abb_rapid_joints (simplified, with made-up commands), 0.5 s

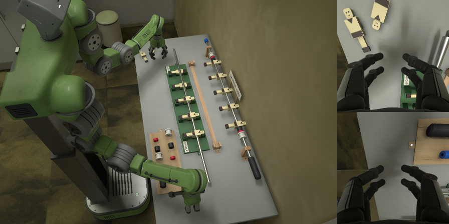R joints 32 -14 59 64 125 141 3, 425 -413 102, 0 -1 -100, 0 100 -1, 37, tips 19 -27 146, 18 26 146, -18 27 146, -18 -27 146. L joints 46 8 50 39 140 120 -89, 420 552 61, 0 -1 -100, 100 -3 0, 42, tips 19 29 146, 18 -29 146, -18 -29 147, -18 29 146. Torso joints 804. Base. Camera 297 -705 1231, 8 56 -82, 99 -16 -1
T_ROB_R: MoveAbsJ [31.9,-13.6,59.2,64.1,124.5,141.4,2.9], v10, fine, tool0;
T_ROB_R: g_MoveTo 37.4;
T_ROB_R: Set_thumb [18.6,-27.1,146.5];
T_ROB_R: Set_index [18.4,26.3,146.1];
T_ROB_R: Set_middle [-18.4,26.9,146.5];
T_ROB_R: Set_ring [-18.4,-26.8,146.4];
T_ROB_L: MoveAbsJ [46.4,7.8,49.9,38.9,139.6,119.6,-89.0], v10, fine, tool0;
T_ROB_L: g_MoveTo 41.7;
T_ROB_L: Set_thumb [18.6,28.6,146.2];
T_ROB_L: Set_index [18.4,-29.1,146.4];
T_ROB_L: Set_middle [-18.4,-28.9,146.5];
T_ROB_L: Set_ring [-18.4,28.8,146.3];
Set_torso [804.0];
Set_base [0.0,0.0,0.0];

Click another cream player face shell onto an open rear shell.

T_ROB_R: MoveAbsJ [32.0,-13.6,59.2,64.0,124.5,141.3,2.9], v10, fine, tool0;
T_ROB_R: g_MoveTo 37.6;
T_ROB_R: Set_thumb [18.6,-27.2,146.5];
T_ROB_R: Set_index [18.4,26.7,146.2];
T_ROB_R: Set_middle [-18.4,26.4,145.8];
T_ROB_R: Set_ring [-18.4,-26.2,146.5];
T_ROB_L: MoveAbsJ [56.3,32.6,31.1,23.1,147.3,104.9,-112.4], v300, fine, tool0;
T_ROB_L: Set_thumb [18.6,28.3,146.3];
T_ROB_L: Set_index [18.4,-29.2,146.3];
T_ROB_L: Set_middle [-18.4,-28.7,146.6];
T_ROB_L: Set_ring [-18.4,28.6,146.4];
